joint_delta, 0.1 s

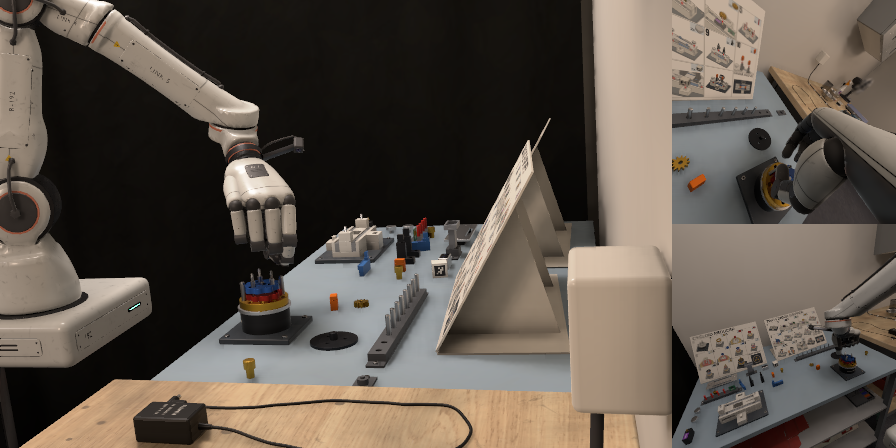R joints -26 2 130 -72 67 98, 507 48 110, 5 -10 -99, 55 -83 11, 3, tips 24 49 155, 25 84 157, 9 62 105, -14 57 94, -30 56 84. Torso joints 506. Base. Camera 948 -1182 424, -26 95 -19, 96 25 -9

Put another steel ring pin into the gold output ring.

R511493468510531455499t499499499i500500500m500500500r500500500l500500499 B500500500
